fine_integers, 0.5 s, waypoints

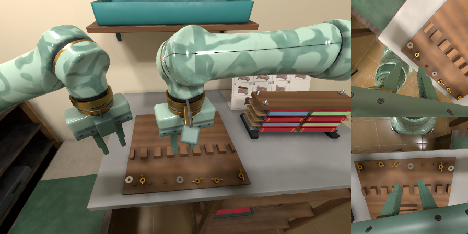R 385 -18 208, 0 -1 -100, -26 96 0, 32. L 389 152 207, -1 0 -100, 57 -82 -1, 32. Base. Head 0 42. Camera 160 0 504, 74 0 -67, 0 -100 0
38456,-1823,20824,4169,-31086,80,3237,38916,15226,20658,-29926,-9353,143,3164,0,0,0,1,7325

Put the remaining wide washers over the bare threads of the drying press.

39178,-1387,2709,4023,-31086,-1,3237,39455,15619,1954,-29919,-9351,162,3164,0,0,0,8,7323
